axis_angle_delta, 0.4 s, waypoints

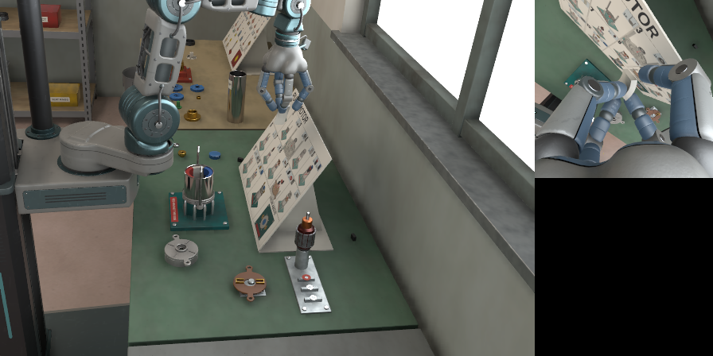R 530 -11 307, 1 0 -100, -3 -100 0, 2, tips 0 -8 157, 39 0 157, 0 13 157, -19 0 157. Base. Camera 105 -1373 919, 25 83 -50, 97 -24 8

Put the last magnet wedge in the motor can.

position: -5.7 -2.4 -5.8; rotation: 0.00 0.02 -1.00 17.3; gripper: 0.0; thumb: 0.0 1.5 -0.9; index: 0.0 0.0 0.0; middle: 0.0 -2.0 -1.1; ring: 0.0 0.0 0.0
base: -0.1 0.0 0.0
